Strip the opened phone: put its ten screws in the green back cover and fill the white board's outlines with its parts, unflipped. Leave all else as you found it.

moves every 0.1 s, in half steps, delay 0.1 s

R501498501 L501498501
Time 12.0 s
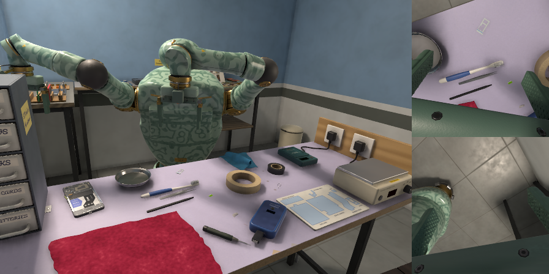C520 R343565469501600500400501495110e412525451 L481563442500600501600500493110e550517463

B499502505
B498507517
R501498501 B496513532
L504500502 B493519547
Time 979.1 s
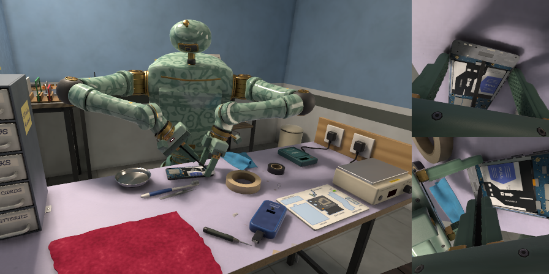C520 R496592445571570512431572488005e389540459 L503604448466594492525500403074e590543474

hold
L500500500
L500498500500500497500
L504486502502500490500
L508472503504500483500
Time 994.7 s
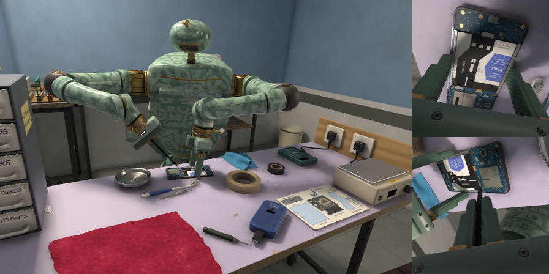C520 R471589444564576511425565487005e373537471 L495603445486599497525501403068e572538464

hold
L500506500
hold
R500500500
R500504500
R500506500
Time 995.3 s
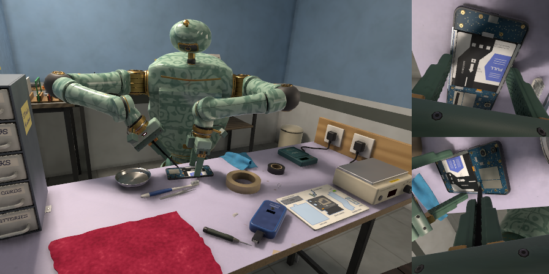C520 R471590444564576511425565487005e373538471 L495603445486599497525501403068e572538464

R500504500 L499508501
R500504500
R500504500 L499506501
R500500500
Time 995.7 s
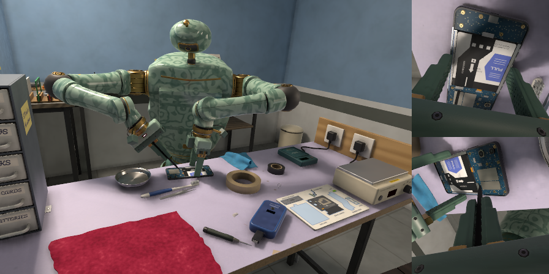C520 R471591444564576511425565487005e373538470 L495603445486599497525501403068e572538464

hold
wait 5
R501500501
R503500500
R504500502 L500508500
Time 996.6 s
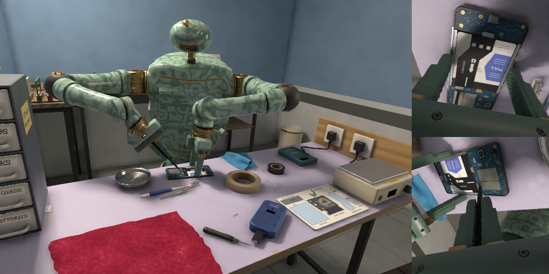C520 R472591444564576511425565487005e373538470 L495603445486599497525501403068e572538464

R504500502
hold
R503498500
hold
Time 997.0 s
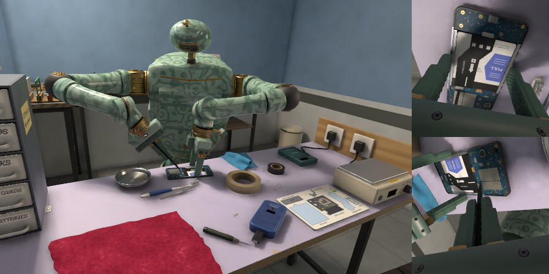C520 R472591444564576511425564487005e374538470 L495603445486599497525501403068e572538464

R503496500
hold
R501496501
hold
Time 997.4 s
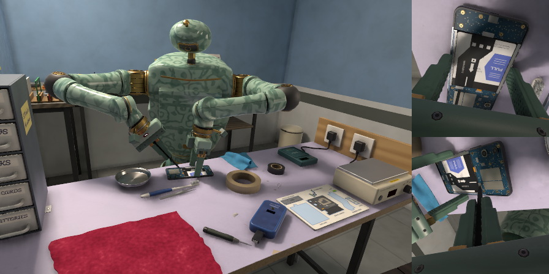C520 R473591444564576511425564487005e374538470 L495603445486599497525501403068e573538464

hold
hold
R498496486
R497494470 L500506500
R502498466
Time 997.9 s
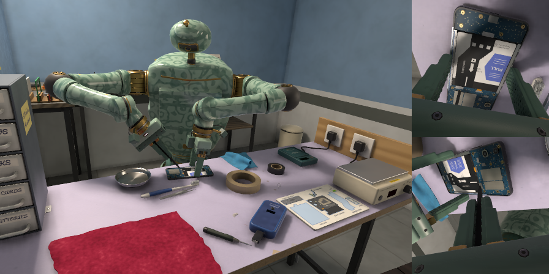C520 R472590443564576510425565487005e374538470 L495603445486599497525501403068e573538464

R504502472499500501500 L500508500
R505500485
hold
R499500499
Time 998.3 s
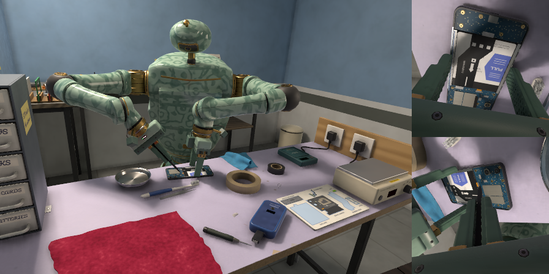C520 R473590437563577511424564487005e377538468 L495603445486599497525501403068e573538464

hold
hold
R501502501
R501504501
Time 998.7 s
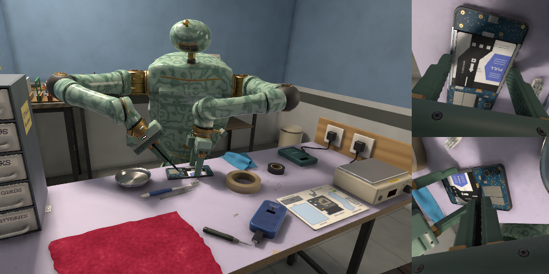C520 R473590437563577510424564487005e377538468 L495603445486599497525501403068e573538464

R500504500
R500504500
R500506500
R500500500
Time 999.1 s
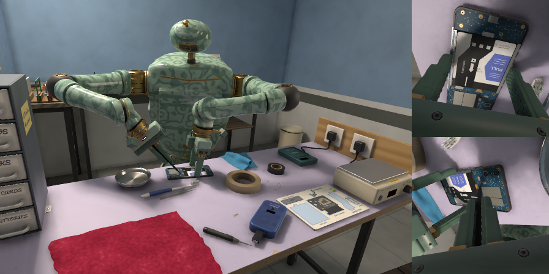C520 R473591437563577510425564487005e377539467 L495603445486599497525501403068e573538464

hold
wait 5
R501500501
R503502503503500500500
R503502503
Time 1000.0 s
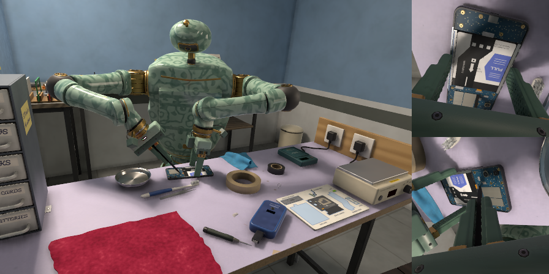C520 R473591437563577510424564487005e377539467 L495603445486599497525501403068e573538464

R504502502
R506502503500500500500
R506504503
R507502502
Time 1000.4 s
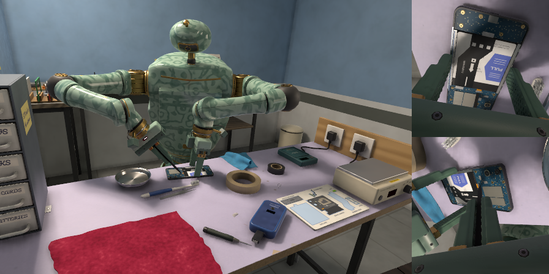C520 R474591438564576511425565488005e377539467 L495603445486599497525501403068e573538464

hold
hold
hold
R504500502
R504498502
